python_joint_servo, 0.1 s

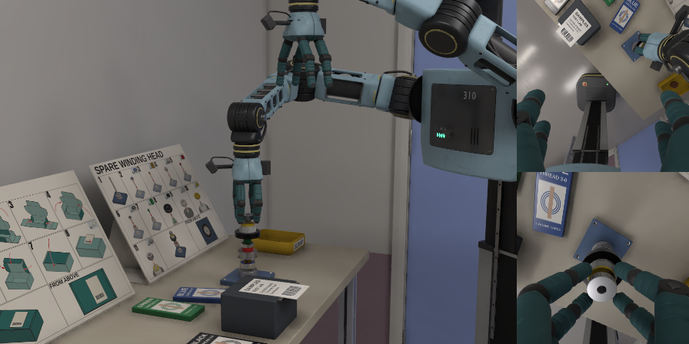R joints 104 41 -115 88 -78 75 -30, 529 -219 155, 0 0 -100, -30 -95 0, 21, tips 18 -18 131, 19 19 131, -19 19 131, -19 -19 131. L joints 129 -16 -103 32 -49 110 -39, 470 -72 458, 0 0 -100, 0 -100 0, 112, tips 19 66 131, 19 -66 131, -19 -66 131, -19 66 131. Torso joints 776. Base. Camera 1129 1090 498, -43 -89 -17, -90 43 -1
right.servo_j([1.822, 0.717, -2.007, 1.527, -1.366, 1.316, -0.522])
right.gripper.move(0.021)
right.move_thumb(0.018, -0.018, 0.131)
right.move_index(0.019, 0.019, 0.131)
right.move_middle(-0.019, 0.019, 0.131)
right.move_ring(-0.019, -0.019, 0.131)
left.servo_j([2.258, -0.286, -1.803, 0.550, -0.859, 1.911, -0.688])
left.gripper.move(0.112)
left.move_thumb(0.019, 0.066, 0.131)
left.move_index(0.019, -0.066, 0.131)
left.move_middle(-0.019, -0.066, 0.131)
left.move_ring(-0.019, 0.066, 0.131)
torso.move(0.776)
base.move(0.000, 0.000, 0.000)

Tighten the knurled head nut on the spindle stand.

right.servo_j([1.792, 0.726, -1.963, 1.529, -1.394, 1.339, -1.196])
right.move_thumb(0.018, -0.019, 0.131)
